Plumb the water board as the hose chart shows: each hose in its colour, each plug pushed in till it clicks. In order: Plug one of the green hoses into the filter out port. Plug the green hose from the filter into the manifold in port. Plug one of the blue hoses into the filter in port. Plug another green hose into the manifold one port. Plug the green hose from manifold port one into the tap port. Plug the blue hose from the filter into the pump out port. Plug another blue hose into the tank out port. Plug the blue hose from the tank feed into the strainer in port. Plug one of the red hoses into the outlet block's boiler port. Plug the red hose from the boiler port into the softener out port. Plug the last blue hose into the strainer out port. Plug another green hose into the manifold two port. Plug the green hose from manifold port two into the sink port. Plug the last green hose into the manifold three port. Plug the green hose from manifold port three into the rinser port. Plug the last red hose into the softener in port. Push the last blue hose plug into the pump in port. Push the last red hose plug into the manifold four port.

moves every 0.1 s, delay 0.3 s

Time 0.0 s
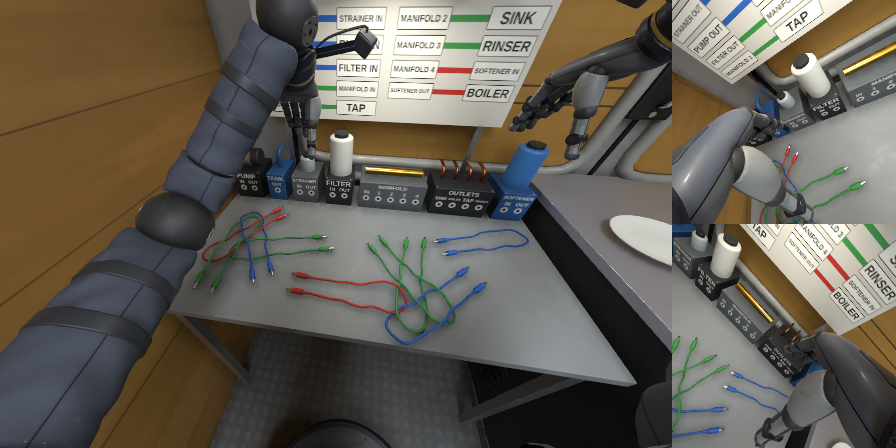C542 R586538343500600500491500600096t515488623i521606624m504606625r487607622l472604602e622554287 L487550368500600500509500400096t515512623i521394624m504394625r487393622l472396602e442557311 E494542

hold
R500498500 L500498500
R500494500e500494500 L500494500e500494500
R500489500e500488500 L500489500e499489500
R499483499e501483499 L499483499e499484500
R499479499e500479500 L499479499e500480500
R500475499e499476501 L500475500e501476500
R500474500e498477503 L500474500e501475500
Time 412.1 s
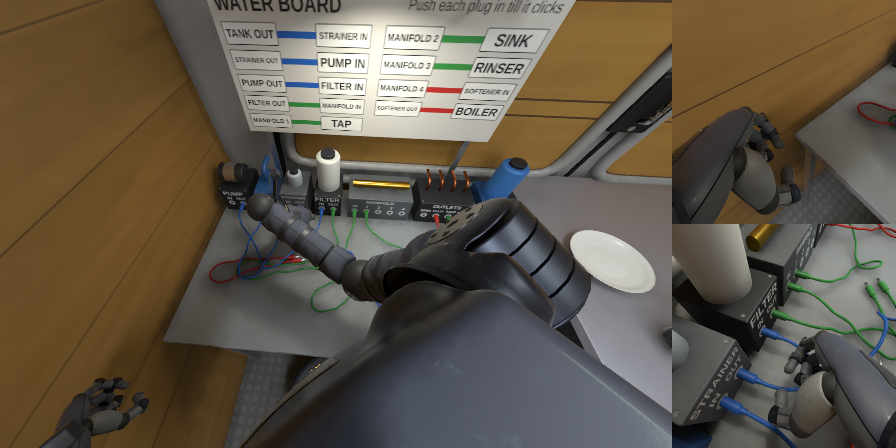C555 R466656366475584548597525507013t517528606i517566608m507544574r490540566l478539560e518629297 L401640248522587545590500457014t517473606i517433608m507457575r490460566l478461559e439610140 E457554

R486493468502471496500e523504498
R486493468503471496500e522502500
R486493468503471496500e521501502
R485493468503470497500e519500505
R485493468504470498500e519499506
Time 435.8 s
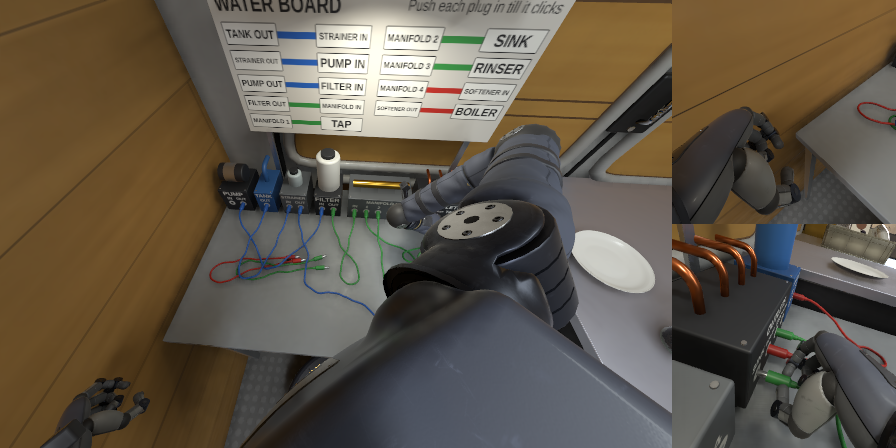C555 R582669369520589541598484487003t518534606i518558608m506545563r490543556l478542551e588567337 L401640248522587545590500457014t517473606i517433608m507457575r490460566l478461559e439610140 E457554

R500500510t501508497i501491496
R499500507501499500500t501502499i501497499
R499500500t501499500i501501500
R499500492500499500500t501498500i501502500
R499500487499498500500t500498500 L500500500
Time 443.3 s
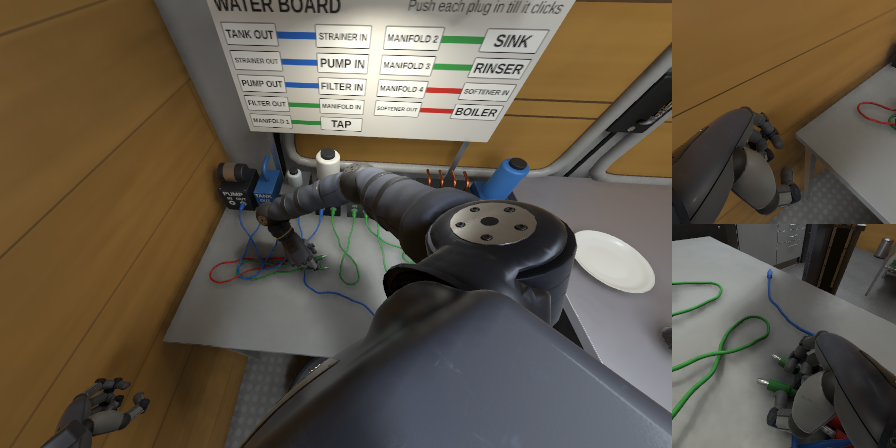C555 R485675337547587516532500405014t518526606i518567608m506544574r490540566l479539560e514592341 L401640248522587545590500457014t517473606i517433608m507457575r490460566l478461559e439610140 E457554

Ri499499503 L499500502
Rt500503500i499499503
Rt500503500i499499503
Rt500503500i499498503
R501510502t500503500 L500500502
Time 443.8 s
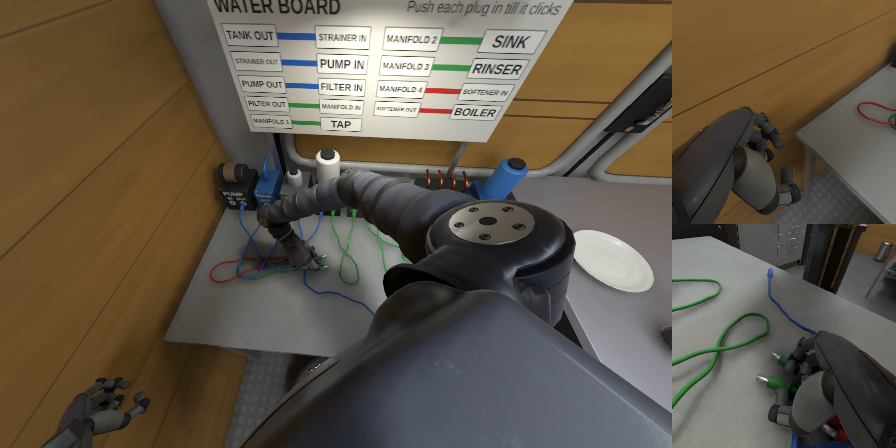C555 R484677338548587514533498406007t518531606i519562605m506544574r490540566l479539560e512594341 L401640248522587545590500457014t517473606i517433608m507457575r490460566l478461559e439611141 E457554

Rt500503500i499498502
Rt500503500i499498502
Rt500499499i498501501
Rt500503497i499498500m500500498r500500498l500500498
Rt501507495i500494498m500500497r500500497
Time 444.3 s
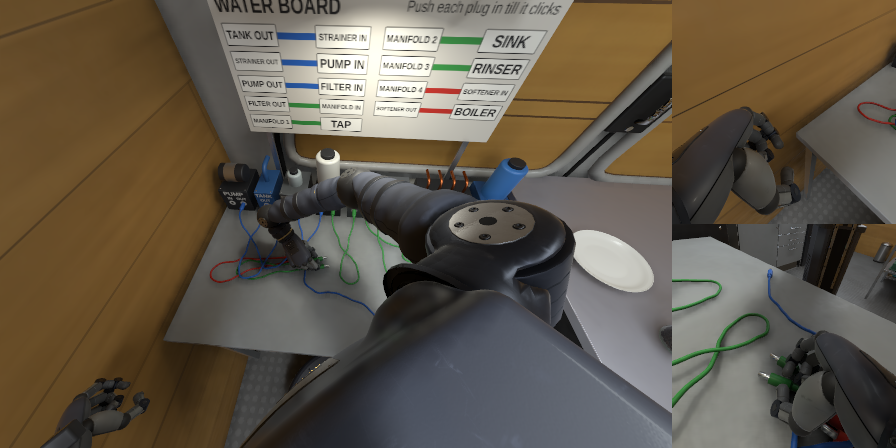C555 R484677338548587514533498406002t518535607i520559606m506544574r490540566l479539560e512594341 L401640248522587545590500457014t517473606i517433608m507457575r490460566l478461559e439610141 E457554

Rt501508496i500493498m500500497r500500497l501500497
Rt501504498i500497500m500500497r500500497
Rt500502500i499499502m500500497r500500497l501500498
Rm500500497r500501498l500500498
Rl500501499
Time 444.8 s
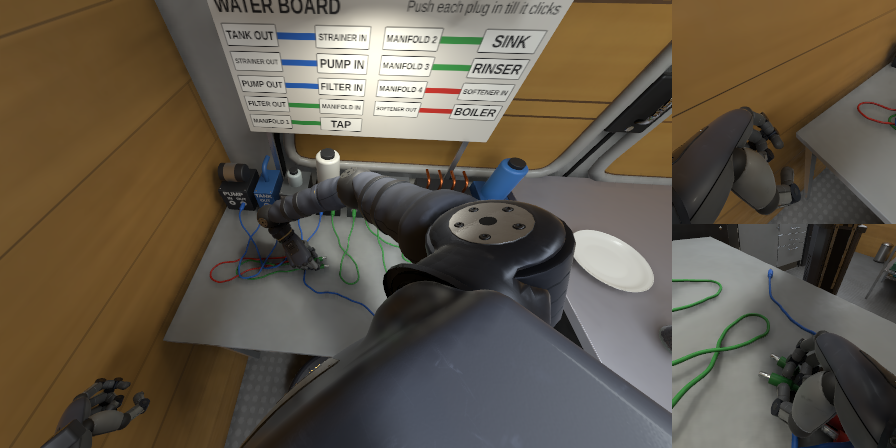C555 R484677337548587514533498406000t518536605i520558604m506544571r490540563l479539558e512594341 L401640248522587545590500457014t517473606i517433608m507457575r490460566l478461559e439610141 E457554

Rt500501500
Rt500502499i499502504
R500509501t500503499i499501504
R500506501i499500503m500500499r500501499l500500499
R501502501t500504498i499500503r500501498l500500498
R503502507t500506497i499499502m500501498r500501497e502497503
